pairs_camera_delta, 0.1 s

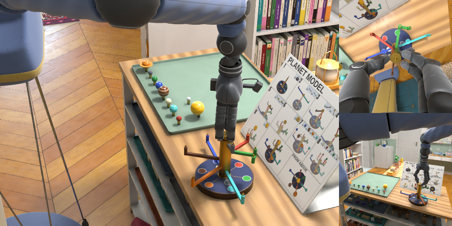R 158 46 1555, 1 85 53, -20 52 -83, 30, tips 0 -27 177, 15 25 178, -15 26 179. Base. Camera 1047, -1 -85 -53

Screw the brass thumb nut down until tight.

position x=+0 y=+0 z=+0 rotation rx=-0.1 ry=-19.4 rz=-12.1 grip=+1 thumb thumb_x=+0 thumb_y=+0 thumb_z=+0 index index_x=+0 index_y=+0 index_z=+0 middle middle_x=+0 middle_y=+0 middle_z=+0 | base forward=+0 left=+0 turn_left=+0.0
